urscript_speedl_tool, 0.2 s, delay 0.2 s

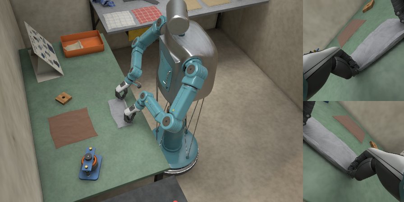R -156 1486 1404, 0 100 0, -95 0 -32, 0, tips 13 38 124, 22 49 125, 7 52 124. L -89 1487 1210, 0 100 -1, 95 0 32, 0, tips 14 -40 123, 22 -51 126, 3 -51 124. Base. Camera 1512, 2 73 68, 100 -3 0

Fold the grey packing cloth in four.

speedl(in_tool([0.003, -0.014, -0.012, 0.00, 0.00, 0.00]), a=5) # right
rq_move(170) # right
set_thumb([-0.001, 0.003, 0.000]) # right
set_index([0.003, -0.004, -0.005]) # right
set_middle([-0.002, 0.000, -0.003]) # right
speedl(in_tool([-0.002, 0.015, -0.010, 0.00, 0.00, 0.00]), a=5) # left
rq_move(169) # left
set_thumb([-0.003, 0.000, 0.000]) # left
set_index([-0.001, 0.013, -0.005]) # left
set_middle([0.000, 0.001, 0.001]) # left
set_base([0.000, 0.000, 0.00])
